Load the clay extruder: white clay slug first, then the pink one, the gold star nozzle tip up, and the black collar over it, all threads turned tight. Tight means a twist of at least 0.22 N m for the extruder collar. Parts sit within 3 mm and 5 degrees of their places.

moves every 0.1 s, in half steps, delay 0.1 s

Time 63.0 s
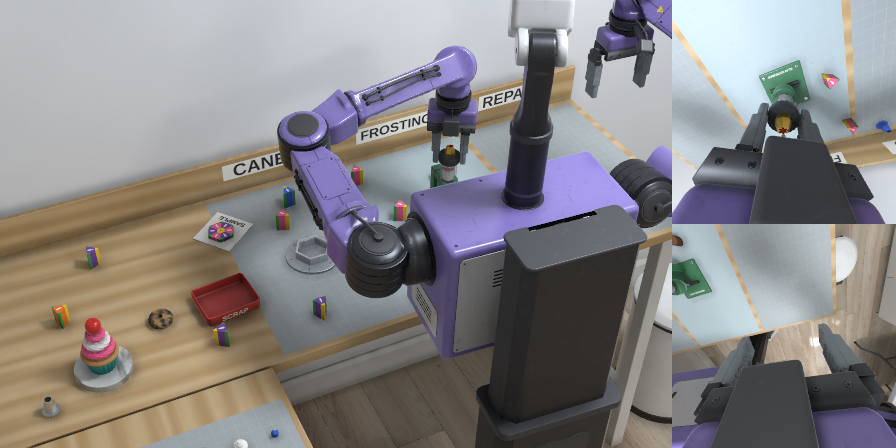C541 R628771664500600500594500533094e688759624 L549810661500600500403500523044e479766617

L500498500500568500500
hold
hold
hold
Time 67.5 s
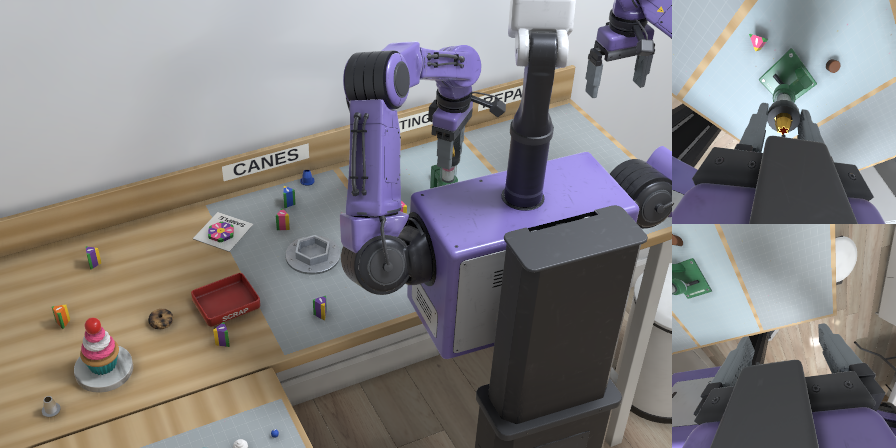C541 R628771664500600500594500533094e688759624 L549810661499600500554500584044e509721596

L500500500500636500500
L500500500500636500500
L500500500498638499500e442544530
L500500500498638499500
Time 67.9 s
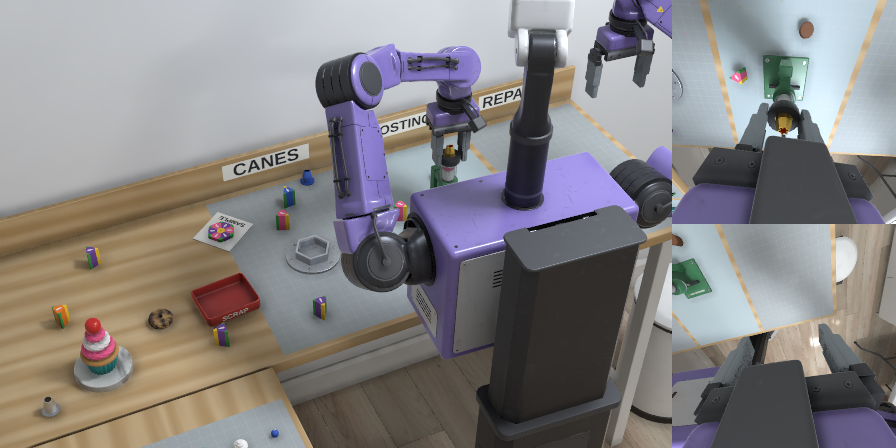C541 R628771664500600500594500533094e688759624 L549810661500600500598500518044e498726601

L500500500498636499500e447552530
L500500500500636500500
L500500500500636500500e456554528
L500500500500638500500
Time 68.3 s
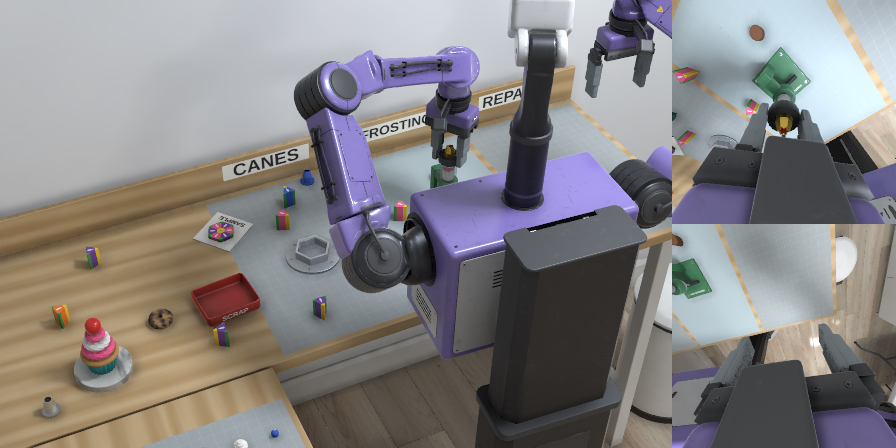C541 R628771664500600500594500533094e688759624 L549810661500600500579500439044e489734606

L502500501500636500500e466558525
L502500501500636500500
L502500501500636500500e476560523
L501500498498638499500
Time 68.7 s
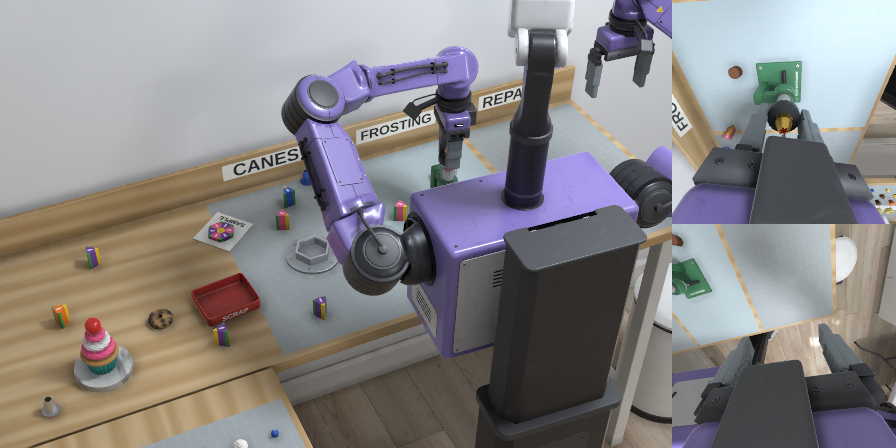C541 R628771664500600500594500533094e688759624 L549810661500600500508500400044e483744610

L501500498498638499500e481562520
L501500498498638499500
L501500498498636499500e491560518
L501500498500636500500
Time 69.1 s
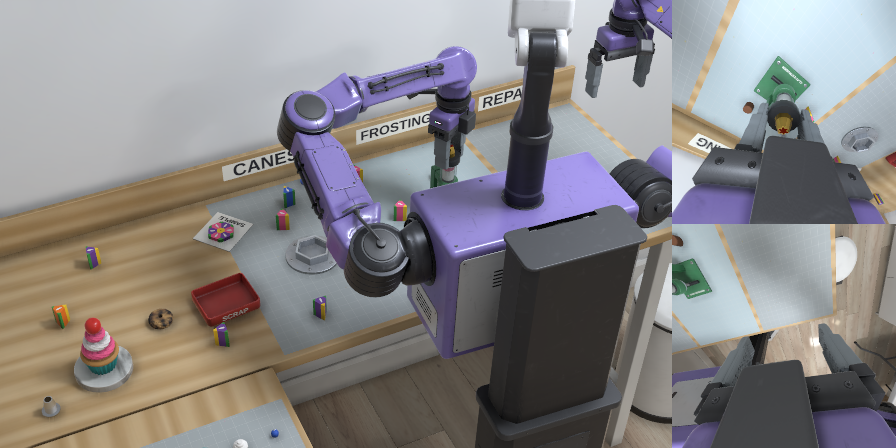C541 R628771664500600500594500533094e688759624 L549810661500600500431500428044e480754614

L501500498500636500500e496562516
L501500498500638500500
L501500498500638500500e503562514
L501500498500630500500
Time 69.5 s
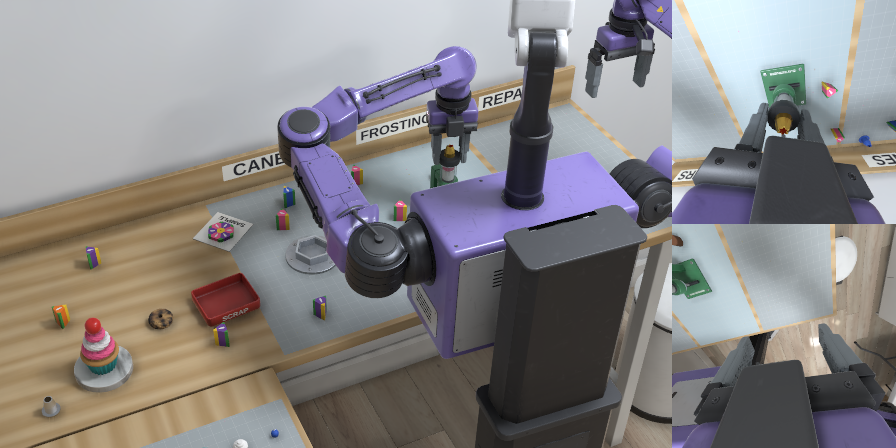C541 R628771664500600500594500533094e688759624 L549810661500600500400500502044e479765616

L501500498500590500500
L501500498500546500500
hold
hold
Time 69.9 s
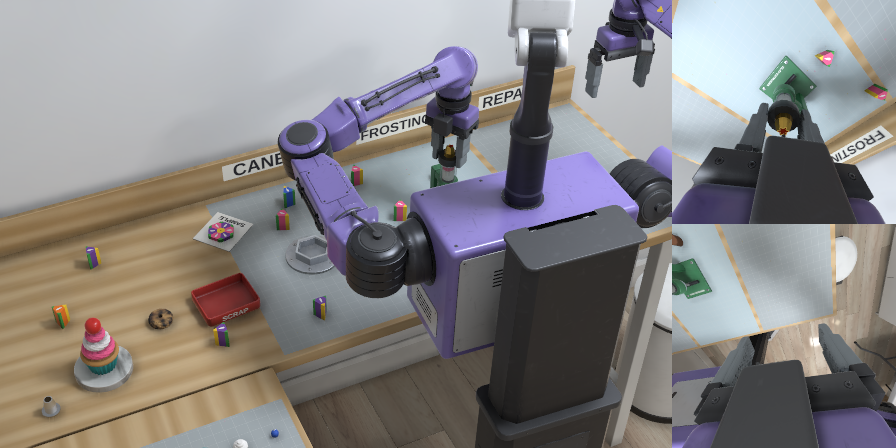C541 R628771664500600500594500533094e688759624 L549810661500600500419500559044e479772618

hold
hold
L498498499500500500511
hold
hold
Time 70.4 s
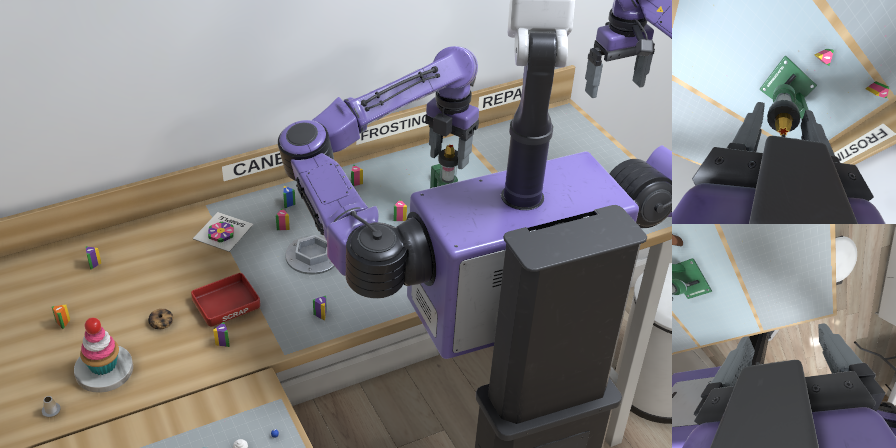C541 R628771664500600500594500533094e688759624 L549810661500600500420500560055e479772618

L500500500
L500500500500492500500
L500500500500454500500e497486497
L501500498500408500500
L501500498500376500500e497450490
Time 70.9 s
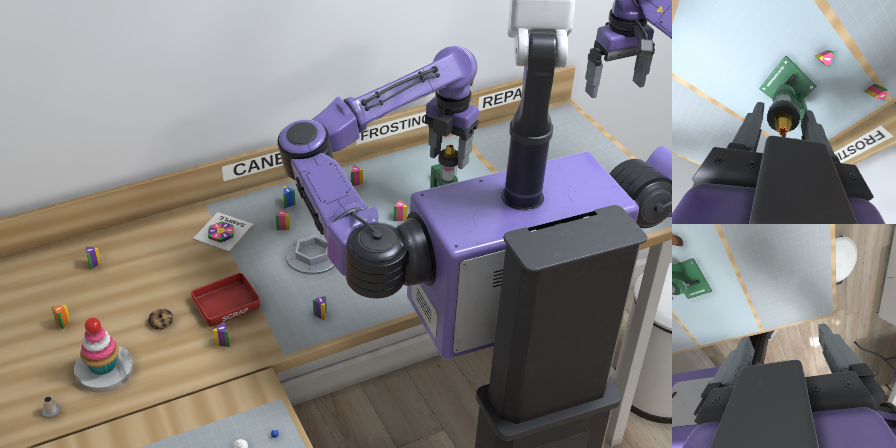C541 R628771664500600500594500533094e688759624 L549810661500600500416500554055e479771617

L500500500500364500500
L500498500500364500500e501444487
L499498502500362500500
L500500500500364500500e506446485
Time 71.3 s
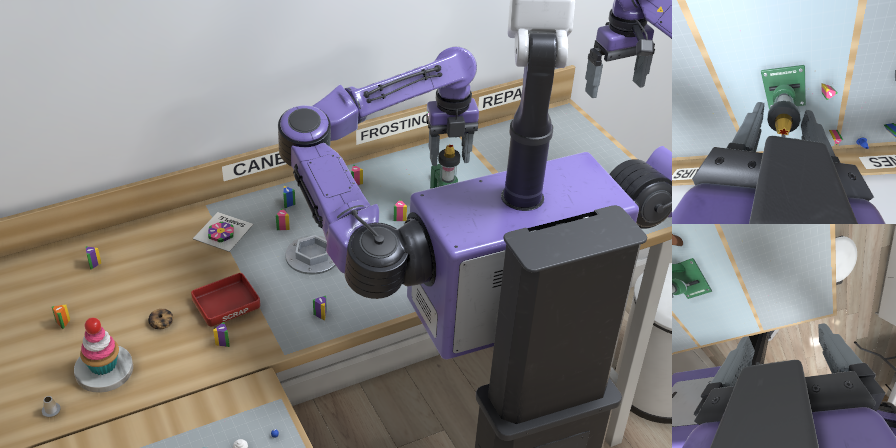C541 R628771664500600500594500533094e688759624 L550810661500600500402500478055e479761616

L500500500500362500500
L500498500500364500500e514444482
L498498499500364500500
L500498500500364500500e520448482
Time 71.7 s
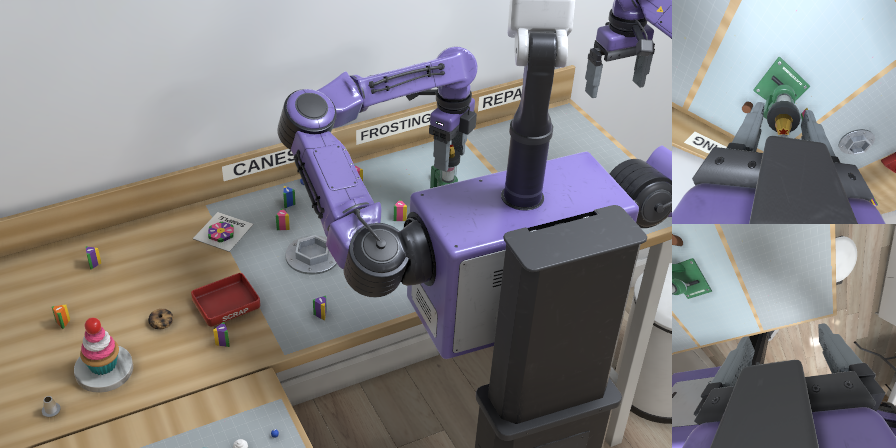C541 R628771664500600500594500533094e688759624 L549810661500600500451500413055e481751613

L500500500500362500500
L500500500500362500500
L500500500500364500500e529446475
L500498500500364500500
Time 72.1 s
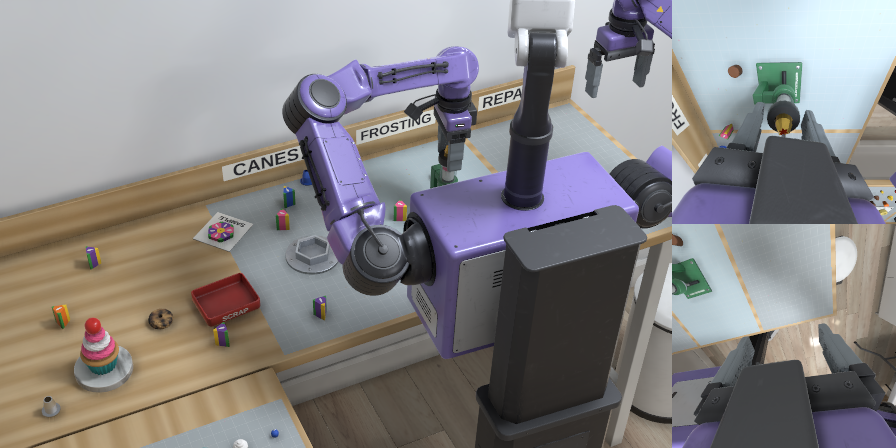C541 R628771664500600500594500533094e688759624 L549811661500600500532500405055e485741609

L500498500500364500500e536452476
L500498500500362500500
L498500499500364500500e544454472
L498500499500364500500
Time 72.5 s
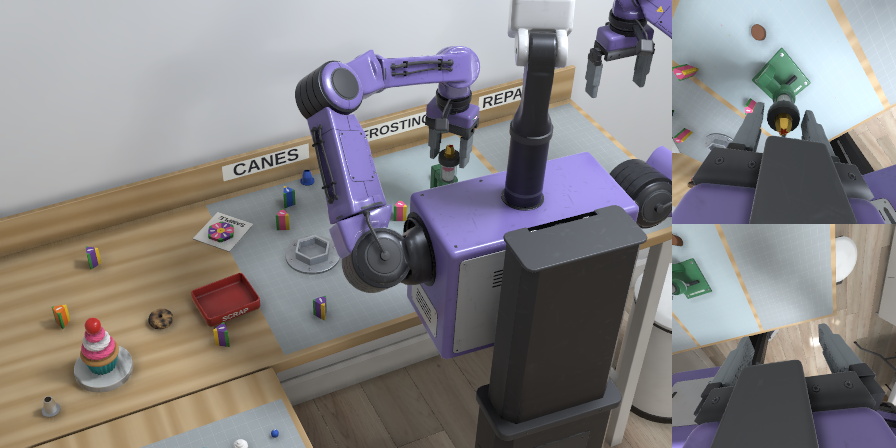C541 R628771664500600500594500533094e688759624 L550810661500600500592500460055e492732605

L500500500500364500500e551460471
L500500500500364500500
L500500500500364500500e557468471
L500500500500364500500
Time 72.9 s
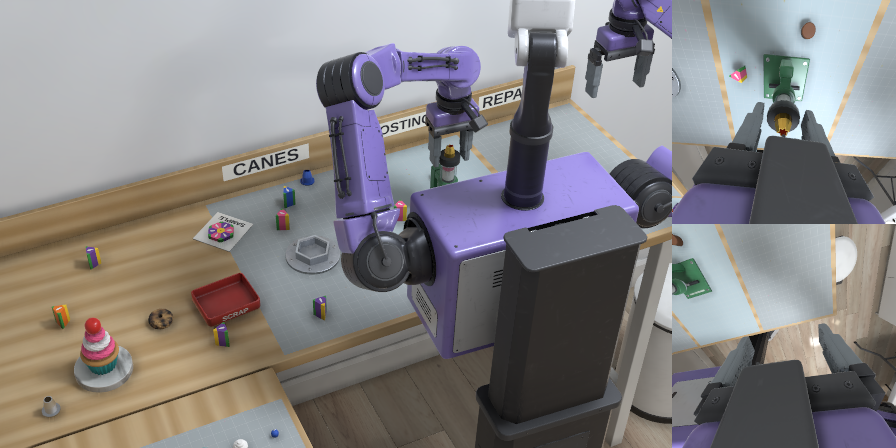C541 R628771664500600500594500533094e688759624 L549810661500600500591500541055e501724600

L500498500500370500500
L500498500502410501500e541484480
L500498500502454501500
hold
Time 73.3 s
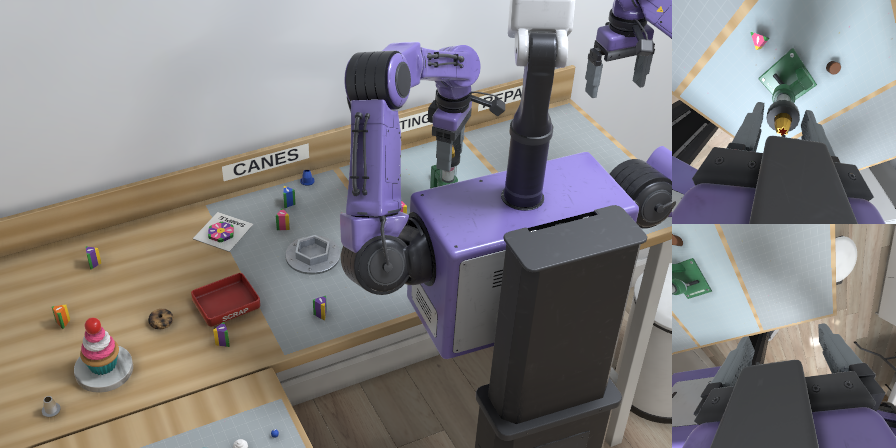C541 R628771664500600500594500533094e688759624 L549810661500600500537500593055e512720595

L498500499500498500477
hold
hold
hold
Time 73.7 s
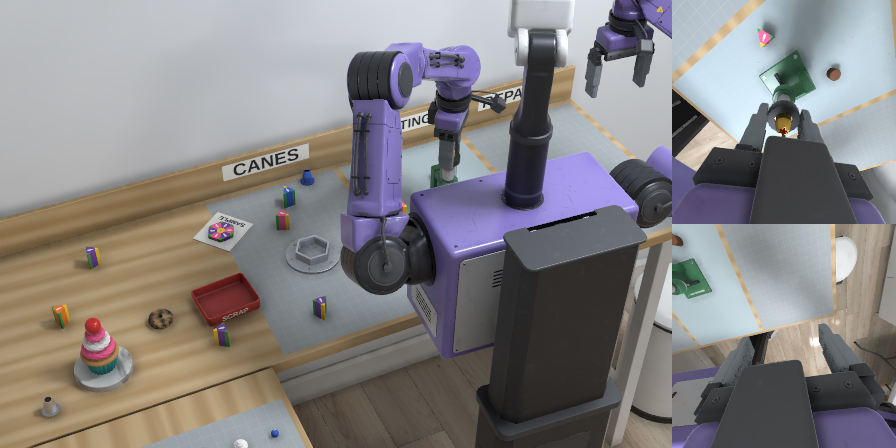C541 R628771664500600500594500533094e688759624 L549810661500600500532500595044e512720595

L500500500500510500500
L500500500500548500500
L500500500500592500500
L500500500500624500500e439524527
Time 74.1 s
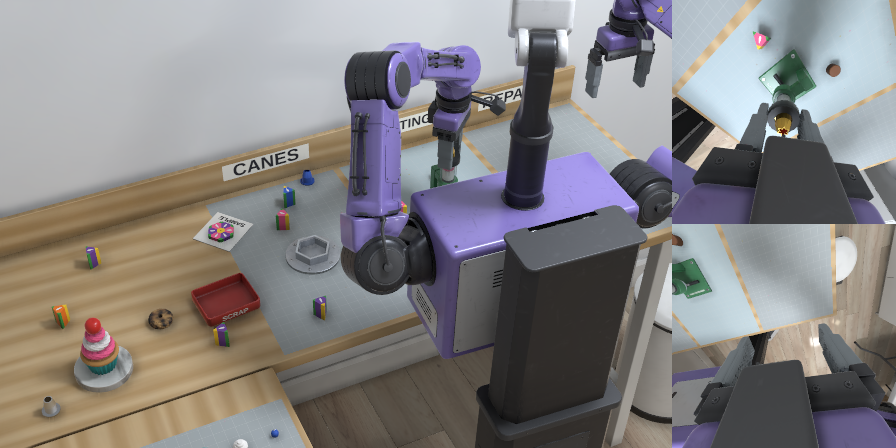C541 R628771664500600500594500533094e688759624 L549810661499600500546500589044e511720595

L501500498498634499500
L501500498498636499500
L501500498498636499500e440540532
L501500498498638499500
